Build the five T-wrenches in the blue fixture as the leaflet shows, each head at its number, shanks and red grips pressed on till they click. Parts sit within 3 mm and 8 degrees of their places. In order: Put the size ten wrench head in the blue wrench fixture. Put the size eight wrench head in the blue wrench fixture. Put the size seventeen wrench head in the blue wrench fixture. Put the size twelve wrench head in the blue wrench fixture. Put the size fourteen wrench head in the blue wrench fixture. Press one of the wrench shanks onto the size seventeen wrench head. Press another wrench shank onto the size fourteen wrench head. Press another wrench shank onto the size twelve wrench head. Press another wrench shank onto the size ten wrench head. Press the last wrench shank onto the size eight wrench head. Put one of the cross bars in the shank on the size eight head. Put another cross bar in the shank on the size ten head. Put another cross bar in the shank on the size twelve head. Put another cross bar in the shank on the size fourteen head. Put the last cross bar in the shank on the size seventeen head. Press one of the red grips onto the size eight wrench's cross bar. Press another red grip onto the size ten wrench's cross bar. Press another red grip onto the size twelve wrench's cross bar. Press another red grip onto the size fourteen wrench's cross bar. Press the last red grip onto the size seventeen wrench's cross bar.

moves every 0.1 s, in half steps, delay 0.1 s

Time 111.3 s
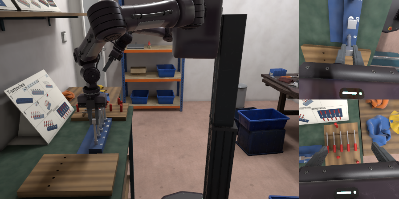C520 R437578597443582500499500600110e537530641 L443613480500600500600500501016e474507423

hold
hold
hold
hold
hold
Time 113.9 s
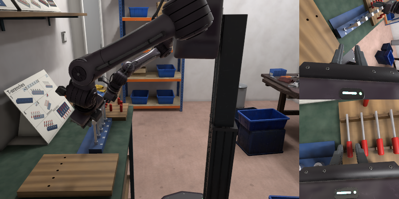C520 R431629562443582500500500600030e524552620 L450592444490570571552443563027e525502390

L503498503
hold
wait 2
L502498504
R502500504 L503498505
hold
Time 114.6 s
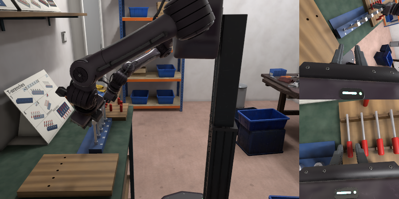C520 R431629562443582500499500600030e524552620 L450592445490569571552442563027e525502390

hold
hold
R494514501498500501500
R483530501
R483528501
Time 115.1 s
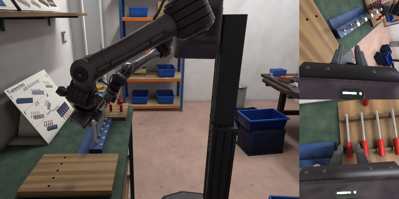C520 R429632562443582499499500600030e523553618 L451592445490569571552442563027e525502390

R489516501
R496506500
hold
R503498503
R503500503500500500470
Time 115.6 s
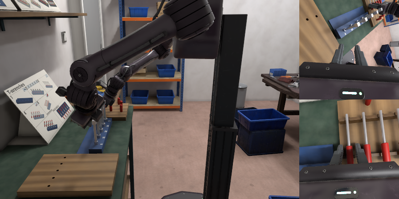C520 R427635562442582499499500600030e522554616 L451592445490569571552442563027e525502390

R503500501
hold
hold
hold
hold
